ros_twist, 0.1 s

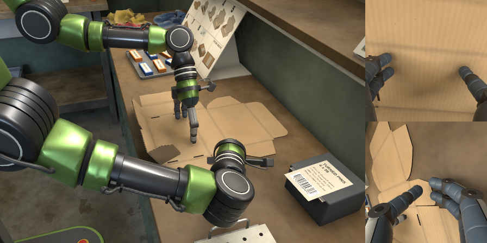R 615 -186 31, 42 54 -73, -21 -72 -66, 9, tips 0 -14 146, 12 12 147, -12 13 147. L 556 12 18, 0 1 -100, 0 -100 -1, 99, tips 0 59 146, 12 -58 147, -12 -56 146. Base. Camera 343 -656 554, 23 77 -60, 96 -29 0

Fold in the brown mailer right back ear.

right_twist: {linear: {x: 0.001, y: 0.011, z: -0.024}, angular: {x: 0.00, y: 0.00, z: 0.00}}
right_gripper: {position: 0.009}
right_thumb: {thumb_x: 0.000, thumb_y: 0.000, thumb_z: 0.000}
right_index: {index_x: 0.000, index_y: 0.000, index_z: 0.000}
right_middle: {middle_x: 0.000, middle_y: 0.000, middle_z: 0.000}
left_twist: {linear: {x: 0.000, y: 0.000, z: 0.000}, angular: {x: 0.00, y: 0.00, z: 0.00}}
left_gripper: {position: 0.084}
left_thumb: {thumb_x: 0.000, thumb_y: 0.000, thumb_z: 0.000}
left_index: {index_x: 0.000, index_y: 0.000, index_z: 0.000}
left_middle: {middle_x: 0.000, middle_y: 0.000, middle_z: 0.000}
cmd_vel: {linear: {x: 0.000, y: 0.000}, angular: {z: 0.00}}
